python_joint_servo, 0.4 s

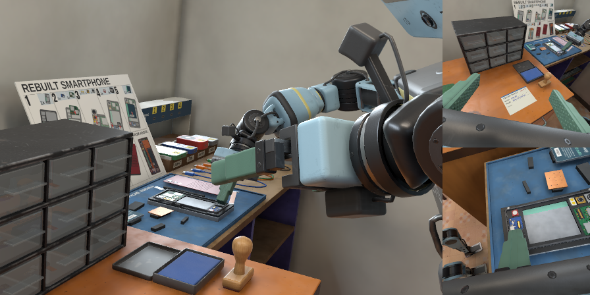R joints 121 59 -113 102 -51 38 -61, 523 -203 40, 15 69 -70, 98 -21 1, 0. L joints 20 56 59 119 -67 91 -32, 368 446 288, 64 -64 -42, -74 -66 -13, 110. Torso joints 399. Base. Camera 340 923 419, 17 -96 -22, -97 -20 10
right.servo_j([2.113, 1.026, -1.977, 1.774, -0.887, 0.662, -1.069])
right.gripper.move(0.000)
left.servo_j([0.356, 0.977, 1.035, 2.072, -1.168, 1.582, -0.556])
left.gripper.move(0.110)
torso.move(0.399)
base.move(0.000, 0.000, 0.000)

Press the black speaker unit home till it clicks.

right.servo_j([2.154, 1.021, -1.986, 1.786, -0.915, 0.692, -1.008])
left.servo_j([0.358, 0.979, 1.040, 2.073, -1.165, 1.584, -0.552])
